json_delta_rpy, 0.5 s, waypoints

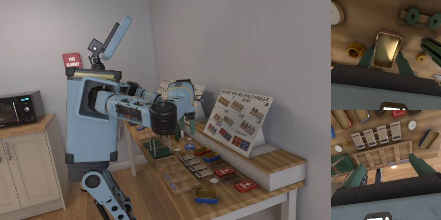R 398 -281 1042, 0 -1 -100, 0 -100 1, 110. L 492 323 828, -1 -1 -100, -1 -100 1, 55. Base. Camera 2 -1222 1386, 29 93 -23, 94 -32 -10

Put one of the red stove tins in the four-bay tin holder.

{"right": {"position": {"x": 0.1, "y": -0.2, "z": 0.3}}, "left": {"position": {"x": -5.8, "y": -16.5, "z": 140.8}, "grip": 0.43}, "base": {"forward": -0.2, "left": 0.2, "turn_left": 0.0}}
